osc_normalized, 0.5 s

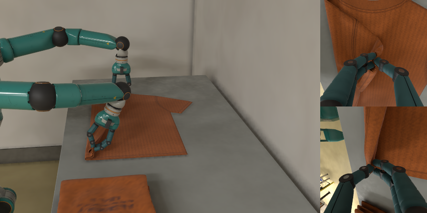R 528 -204 47, -43 0 -90, 90 0 -43, 0, tips 0 -8 145, 12 6 147, -12 4 146. L 650 307 75, -6 1 -100, 100 1 -6, 0, tips 0 9 146, 12 -3 147, -12 -4 146. Base. Camera 565 -1582 763, 14 92 -38, 99 -14 1

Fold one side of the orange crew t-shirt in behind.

[0.017, 0.002, -0.065, 0.003, 0.067, -0.003, 1.00, 0.000, 0.000, 0.000, 0.000, 0.000, 0.000, 0.000, 0.000, 0.000, 0.055, -0.006, -0.214, -0.007, -0.008, -0.001, 1.00, 0.000, 0.000, 0.000, 0.000, 0.000, 0.000, 0.000, 0.000, 0.000, 0.000, 0.000, 0.000]
